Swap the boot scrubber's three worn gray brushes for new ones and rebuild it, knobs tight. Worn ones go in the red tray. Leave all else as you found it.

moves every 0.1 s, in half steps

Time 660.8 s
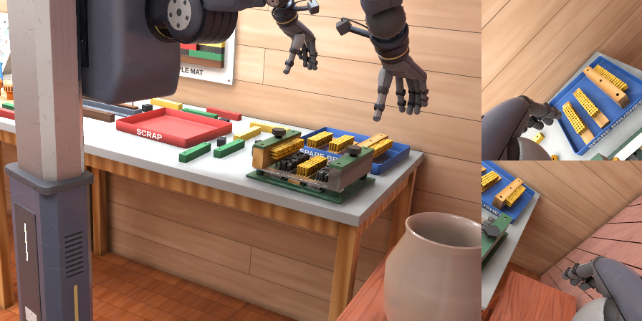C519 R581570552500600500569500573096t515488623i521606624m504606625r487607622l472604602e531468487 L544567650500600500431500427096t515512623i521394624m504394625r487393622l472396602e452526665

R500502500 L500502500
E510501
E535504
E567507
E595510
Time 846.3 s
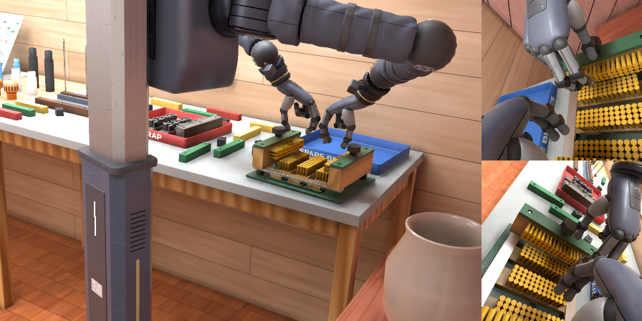C519 R568608620500600500429500570038t519525624i524577625m507577625r490541565l479539559e589533530 L544608643500600500400500508038t511476622i524423625m506422625r490459566l479460559e476523703

R528504510500484500500t492498500e503510515 L486506468500484500500t510499501l500501501e512522492
R531502496500486500500t494494500e502500511 L475504478500486500500t508505502e497522499
R528504484500486500500t496491501 L467504491500486500500t504508502e490516507
R521504474500486500500t499488501 L466506506500484500500t501510502
R513504465500486500500t502487501 L469504519500486500500t497511501
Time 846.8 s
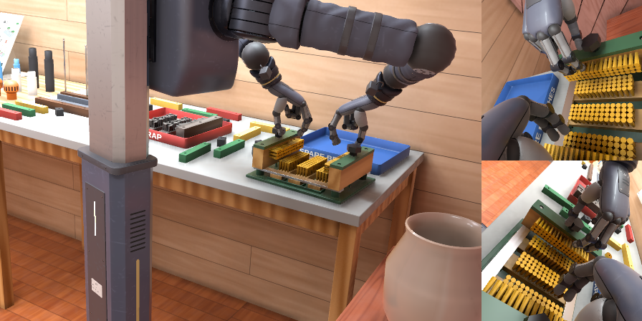C519 R574608618500600500421500561039t508523623i524577625m507577625r490540566l479539560e589535532 L538608640500600499400500496038t523476624i524423625m506422625r490460566l479461560e475527703

R500504461500486500500t505488501 L479504529500486500500t494511501
R485504464498486501500t508492501 L489504537500486500500t491509501
R473502475498486501500t510497501e498492489 L501502538503486501500t490505500
R467502486500486500500t509502501 L515502536503486501500t489499500
R467504501500486500500t507507501 L527504525500486500500t491494499
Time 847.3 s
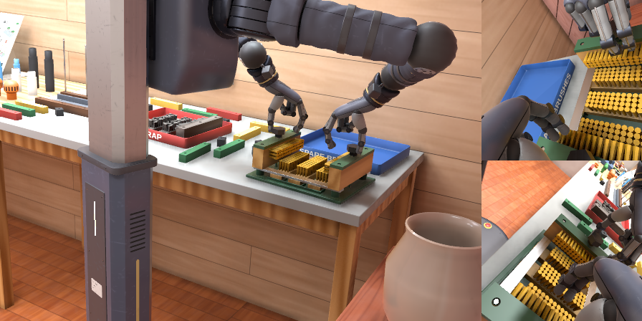C519 R570608611500600500413500549057t517505624i524577625m507577625r490540566l479539560e588534528 L537608648499600500402499482057t514495625i524423625m506422625r490460566l479461560e471528705

R469504511500486500500t504510500 L532502515499486498500t494490499
R479502522500486500500t500513500 L532502500500486500500t499487499
R490502528500486500500t496513499 L527502486500484500500t504487500e534502482
R506504530500484500500t493510500 L518502476500484500500t508489500
R520504525500484500500t491504500 L506502469500486500500t512494501
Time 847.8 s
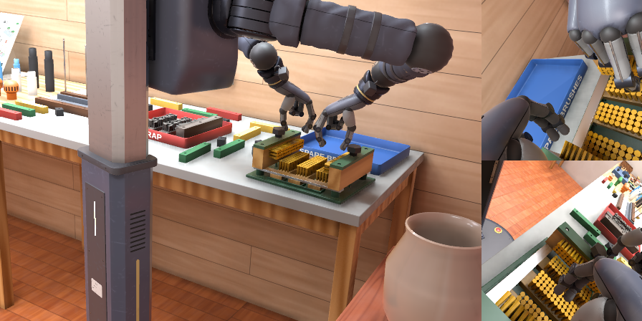C519 R566608616500600499408500538040t523523624i524577625m507577625r490540566l479539560e590535536 L544608647499600500405499470040t505478622i524423625m506422625r490460566l479461560e477529702

R529504511500486500500t490498500 L490504468500486500500t513500502
R533504499500486500500t492493500 L477506472500486500500t511506502
R532504486500486500500t494489501 L467506484500486500500t508511502
R526504475500486500500t499487501 L463506499500484500500t503514502
R516504467500486500500t502488501 L464506515500484500500t498514502
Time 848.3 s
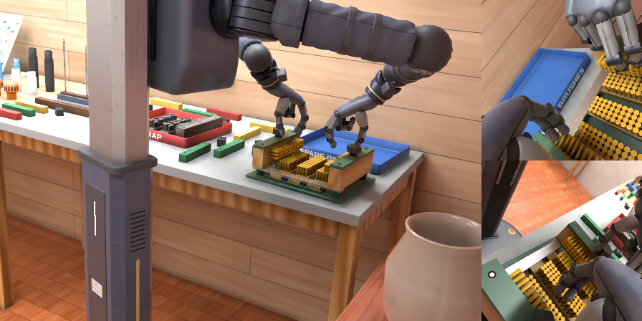C519 R573608616500600500403500526042t507521623i524577625m507577625r490540566l479539560e590536539 L538608642500600499409499458039t524477624i524423625m506422625r490460566l479461560e479533700

R504504463500486500500t506490501e499490481 L472504526500486500500t494512501e481498511
R490502463500486500500t509495501 L485504535503486501500t492508500
R479502469498486501500t510500501 L497502538503486501500t491502500
R469504480498486501500t509505501 L509502535500486500500t490496499
R467504494500486500500t506509501 L520502530500486500500t491491499
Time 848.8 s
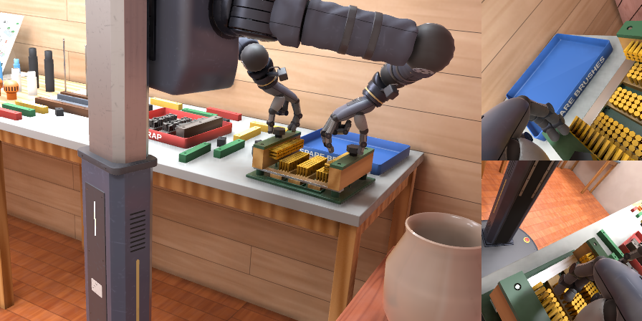C519 R569609607500600500401500512057t518505624i524577625m507577625r490540566l479539560e590535535 L536609650499600499416499445059t513497624i524423625m506422625r490460566l479461560e475533702

R470502509500486500500t503512500 L530502519502486499500t495487499
R476502518500486500500t499513500 L532500505502486499500t501485500
R489502527500484500500t494511499 L529500490499484498500t507486501
R504502531500484500500t492506500 L522502475499484498500t511489501e535506476
R518504526500484500500t490500500 L508506468500486500500t513497501
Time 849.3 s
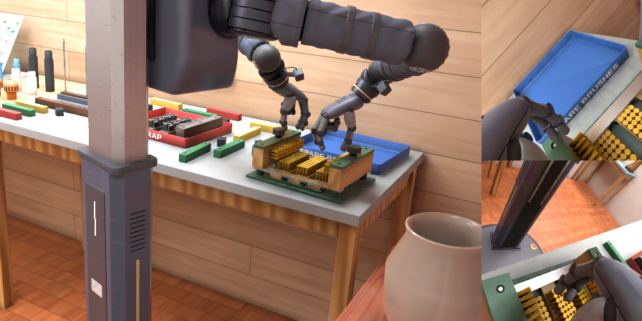C519 R565608613500600499400500498037t521526624i524577625m507577625r490540566l479539560e590536542 L542608650500600500424500434036t510473623i524423625m506422625r490460566l479461560e480535698

R528504517501486502500t490495500 L492506467500486500500t512504501
R534504504501486502500t492490501 L478506471500484500500t508509502
R535504491500486500500t496487501 L468506481501484502500t504512502
R531504479499486498500t500487501e502488499 L463506496501486502500t499513502
R523504470499486498500t504489501e501490487 L462504509500486500500t495512501
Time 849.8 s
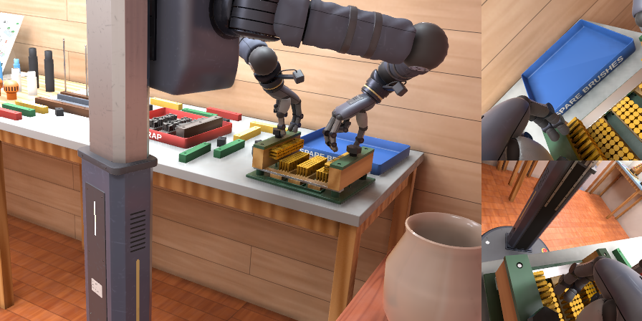C519 R573609612500600500401500485048t506515624i524577625m507577625r490540566l479539560e591536547 L536609645500600499434500425044t525482624i524423625m506422625r490460566l479461560e484538695

R509502463500486500500t507493501e500496478 L469504521500486500500t492510500
R494502463500486500500t509498501e499496474 L478504532501486502500t490505500
R481504469500486500500t510503501e500496486 L490502536501486502500t489499500
R473504477498486501500t508507500 L503502537500486500500t490493500
R469502490498486501500t505511500 L517502532500486500500t493489499
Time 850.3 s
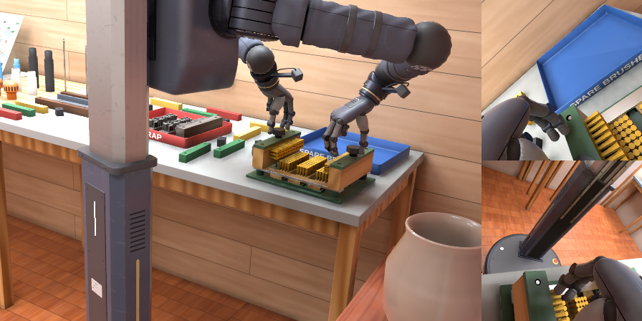C519 R570609604500600500404500472057t520505624i524577625m507577625r490540566l479539560e590535542 L533609652500600499444499417057t510495624i524423625m506422625r490460566l479461560e479539698

R469502504498486501500t500514500 L525502522502486499500t499487500
R475502517500486500500t496514500 L529502507502484499500t504486500
R484502526500484500500t493510500 L529502493499484498500t510488500e529502478
R500504532501484502500t490503500 L524502479499486498500t513493501
R517506529501484502500t489498500 L513504469500486500500t514501502
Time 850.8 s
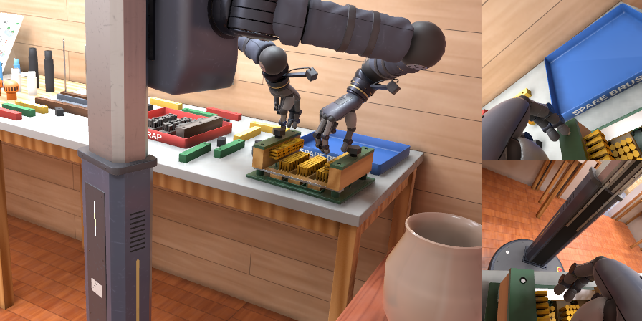C519 R566609609500600500408500460035t519528623i524577625m507577625r490540566l479539560e591536549 L539608652501600499456500410034t511472622i524423625m506422625r490460566l479461560e484540695

R530506519500484500500t490493500 L495506465500484500500t511507502
R534504508500486500500t493489501 L482506466500484500500t507511502
R535502495500486500500t499487501 L470506477501486502500t502514502
R532502483500486500500t502487501 L463506489501486502500t497514501
R524502472499486498500t506490501 L463504503500486500500t493512501
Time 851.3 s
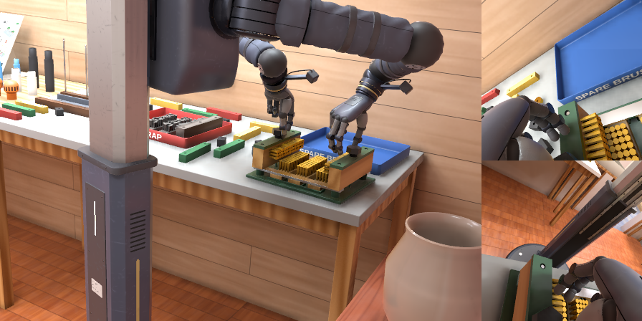C519 R573609610500600500414500449047t506516623i524577625m507577625r490540566l479539560e590536553 L535609647501600499467499405045t526482624i524423625m506422625r490460566l479461560e487545691

R518502466499488498500t509495501 L464504515500488500500t492508500
R518502476t510501501 L468504510501492502500t490502500
R518502490t509505501e502492499 L478502496t490496499e500498500
R511502517t506507500 L503502479t492494499
R503502537500498500500t500505500 L523502470t498494500
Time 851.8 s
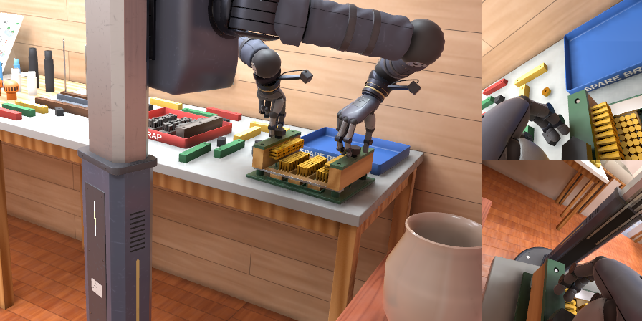C519 R577609607500600500417500444051t517512625i524577625m507577625r490540566l479539560e591535552 L529609646500600500473500404051t513488624i524423625m506422625r490460566l479461560e486546691

R499504527t498504500 L520502479t502495500
R500502510500500500500
hold
hold
R500500500500494500500t499504500i500496500m500496500 L500502500500492500500t500497500i500504500m500503500
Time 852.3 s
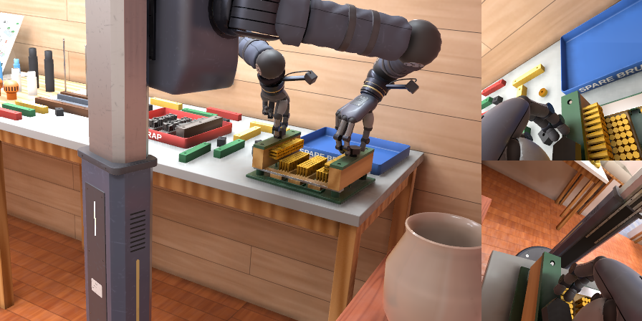C519 R577609611500600500418500443046t516516625i524577625m507577625r490540566l479539560e590535556 L532609643500600500474500403046t515484624i524423625m506422625r490460566l479461560e488547688

R500500500500490500500t499512500i500489500m500488500 L500502500500486500500t500489500i500511500m500511500
R500500500500490500500i500489500 L500502500500486500500i500511500e509498492
Rt500505499i499499500m500498500 Lt500493500i500503500m500507500e512480497
R500502500502520499500t502521494i498492498m499491497r500501498l500500498 L499500498500518500500t501489497i499505498m500503498r500500499l500499499e506464508
R500502500502550499500t505539483i497482494m499482492r500500497 L499500498500550500500t503470489i498514495m500512494r500500497l501500498
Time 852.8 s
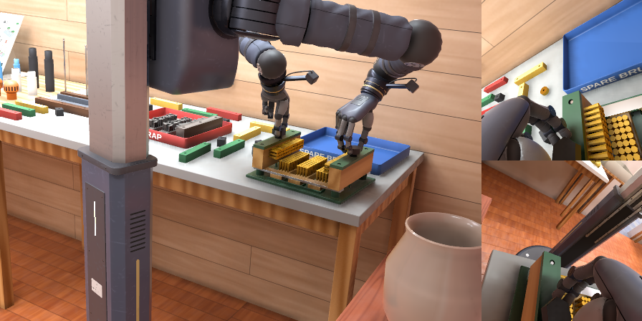C519 R578609611501600500414501448029t514526624i523569625m506570625r490540565l479539559e590535555 L532609643500600500471500404029t515475624i523430625m506431625r490460566l478461559e490544688

R499502498500576500500t507548474i497475491m499475488l501500497e503500447 L500502500500578500500t506455477i497525491m499521490l501500497
R497502499500594500500r500500497 L500500500500594500500t505455477i497525491r500500497l501499497
R497502499500600500500t508548474i497475490m498473487r500500497l501501497 L500500500499600498500t505454475i497528490m499523490r500500497l501500497
R499502498501602502500t508547474e492496409 L501500502499604498500r500500497
R497502499501602502500t508544478i497478492m496475489r500500497l500500498 L500500500500604500500t505454475r500500497l500500498e438440544
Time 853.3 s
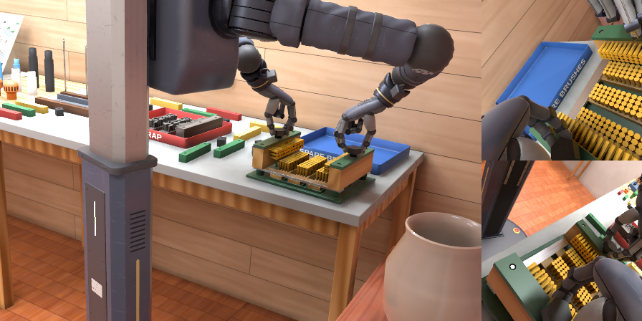C519 R578609611500600499406501535026t511527624i523566624m511569625r491540561l479540555e590535536 L532609643499600500406499465024t518472623i524433625m503433624r491460561l479461555e478530701

R498502501500600500500t509540482i498481494m495479491l500500498e490494449 L501500502500602500500t503457478i497524491m502521491r500500497l500500498e446434534
R500502500500596500500t510535485i498485495m495481492r500501497l500500498 L501500502499598498500t501461481i497522492m503519492l500500498e462430519
R500502500502592499500t511530489i498488497m496483494l500501498 L503500501499592498500t499467486i497518494m503515494r500499497l500499498
R499502498503580501500t512526491i497489497m498488496l500501498 L502500499497582499500t497468487i496517495e517414479
R499502498503568501500t513523493i498491498m499490497r499501498 L502502496497570499500t495471488i496515495m501513495l500499499
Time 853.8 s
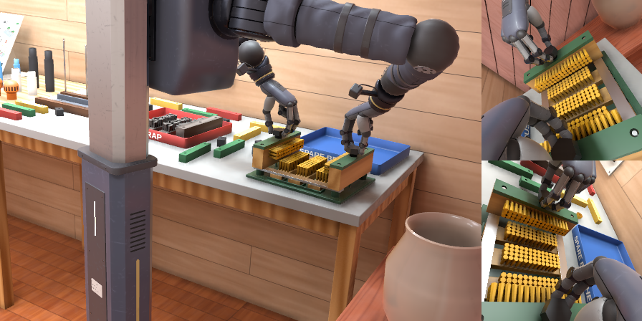C519 R578609611500600499457501590024t509528623i525567625m506566624r491541557l479541552e585532517 L532609643500600500409500542024t521472624i524434625m505434624r491459557l479460552e472511703

R497502499500562500500t514521494m500492497 L502502499500562500500t494473490i497514496m501512496r499499499l500499499
R496502501500556500500t514520494r499501499l500501499 L500500500500556500500t492474490i499512496m501510496
R496502501500544500500t515520494i497490497r500502499 L502500499499546498500t491475491r499499499l500499499
R496502501500536500500t517520494m500493497e492516488 L502500499500536500500t489476491m501509496r500498499e524480474
R496502501500534500500t518522493i497489496 L503500501500534500500t489474490m501510496
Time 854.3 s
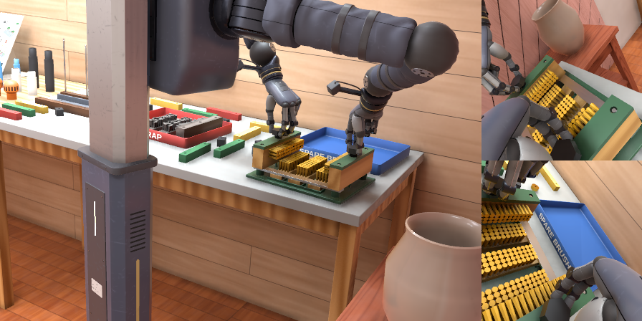C519 R578609611500600500505500600024t508527623i525567625m506565624r490543556l478542551e582532512 L532609643500600500440500580023t522473624i524435624m505434624r490458556l478458551e482498693

R496502501500534500500t519524492i497488496m500492497e492524491 L503502501500534500500t488471489m501511495
R496502501497532499500t519525492i497487496m500491497 L503502501500532500500t489469487i498514496m501513495e512502492
R496500501497532499500t520528490i497486496m499490496e496520498 L503502501500532500500t489465485i498515495m501515494
R494502502500524500500 L503502501500522500500t488466485
Rt521527490 L503502501500510500500t487468486m501514494
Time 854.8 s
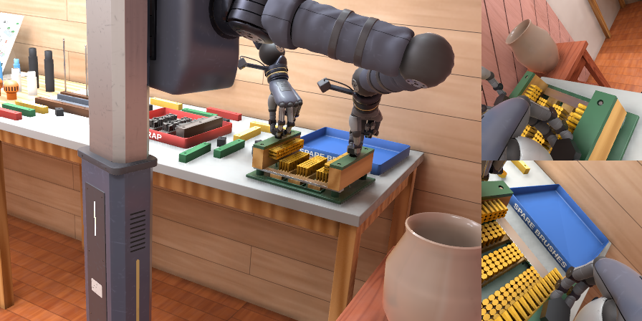C519 R578609611499600501528500596023t507528623i525567625m505565624r490543556l478542551e581537511 L532609643499600500461500592023t522472624i524435625m505434624r490457556l478458551e485498691

Rt521526491 Lt486469486i497514495
R495500503t521524491i496486495m500491496 Lt485471488i498513496m501513495
Rt516521494i496488496m500492497 Lt490475491i498511497m501511496
Rt508509499i498495499m500497499 L502500499t493490497i500505499m501505498e498502501
Rt500499500i500501500m500501500 Lt500501500i500499500m500499500e496504505
Rt501498500i501502500m500502500 Lt500502500i500498500m500498500
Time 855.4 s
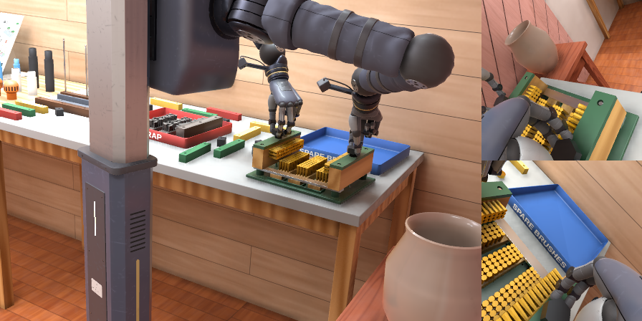C519 R578609611499600500529500596026t505526623i525568625m505566624r490543556l478542551e581537511 L532609643499600500461500592026t524474624i524433625m505433625r490457556l478458551e484499692

Rt502497500i501504500m500503500 L502502499t499503500i500497500m500497500
Rt502497500i500504500m500504500 Lt498503500i500497500m500496500
Rt506490500i499510500m500511500r500498504l501498502 Lt495511500i500490500m500489500r500501504l500501503
R500500500t509480500i499517500m501518500l500499503 L500500500t493521500i500482501m501482501e495500503
R500494500t511476500i499517500m501518501r500498507l501498506 L500494500t493522499i500482500m501483500r500502507l501502506e492498506
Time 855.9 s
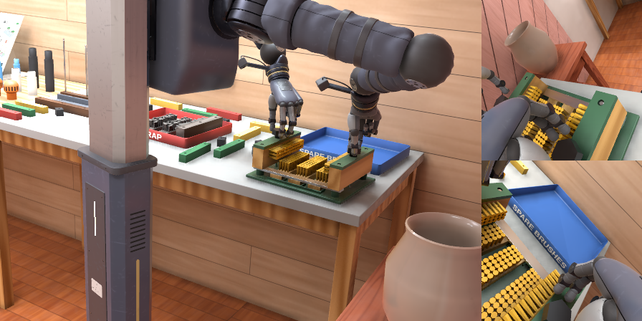C519 R577608611499600500529500596055t511511624i525582625m505581625r490541559l478541553e581537511 L532609643499600500462500592056t518489624i524419626m505418625r490458559l478459553e484499692

R502476499t505487501i499511500l500500504 L498476501t496512500i499488500e486484505
R503456498t502497501l500499502 L496456501t498503500m501496500r500500503l500500503e479466502
R513440484499490498500i499501500r500500502l500500502 L480438506r500500502l500500502e458454509
R528432467499480498500r500500502 L460430515r500500502l500500502e440442514
R543442449500470500500 L436440524r500501503e426442516
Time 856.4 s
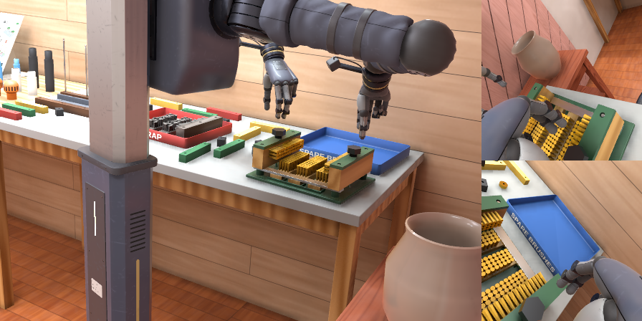C519 R582594606500600500519500598071t515504625i524589625m506589625r490541564l478540558e579531505 L526593646500600500462500592070t515496624i523411625m506411625r490459565l478461558e475490695

R556460436498462501500r500500502l500500501 L422460531r500500502e418456522
R562470431498458501500 L414472534r500501501l500500501e405476531
R563472433500456500500 L415472536e388494537
R553474442501460502500l500499501 L425478532e391508535
R537482458501470502500 L445484523e416512523
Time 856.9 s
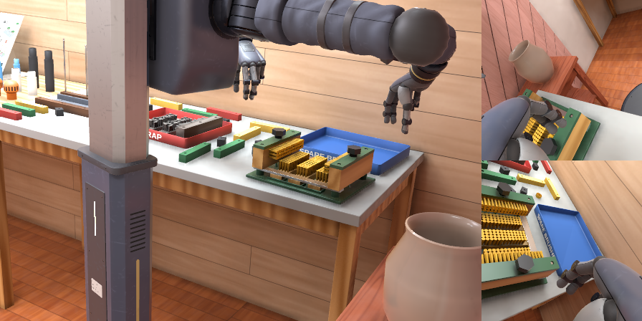C519 R597585588500600500483500598071t515504625i524589625m506589625r490541566l478539559e571525495 L504585654500600499462501592070t515496624i523411625m506411625r490460566l478461560e447485703

R520490477500482500500 L467492512e450508512
R509498489l501500500 L489498505e481502503
Le497498499
R500504500500500500500
hold
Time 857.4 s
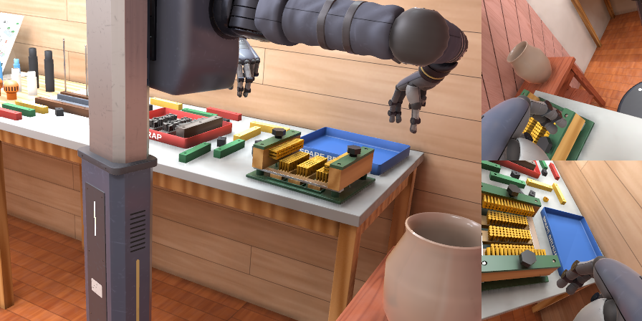C519 R599584586500600500477500597071t515504625i524589625m506589625r490541566l479539559e571525494 L502584656499600500462500592070t515496624i523411625m506411625r490460566l478461560e441486705

hold
hold
hold
hold
hold
R500502500
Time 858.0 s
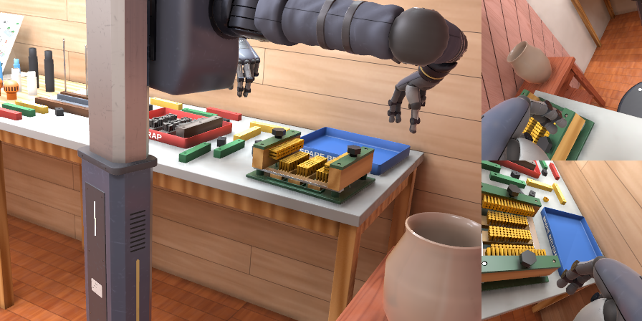C519 R599584586500600500477500597071t515504625i524589625m506589625r490541566l479539559e571525494 L502584656499600500462500592070t515496624i523411625m506411625r490460566l478461560e441486705

hold
hold
hold
hold
hold
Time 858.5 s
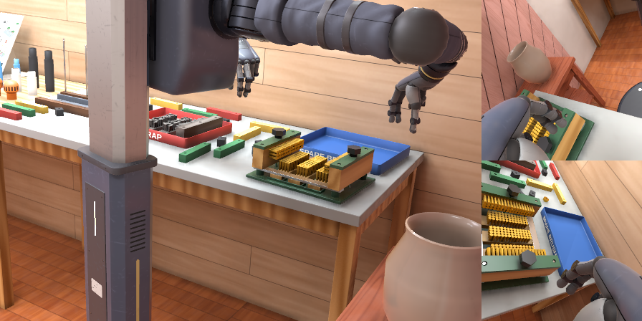C519 R599584586500600500477500597071t515504625i524589625m506589625r490541566l479539559e571525495 L502584656499600500462500592070t515496624i523411625m506411625r490460566l478461560e441486705

done
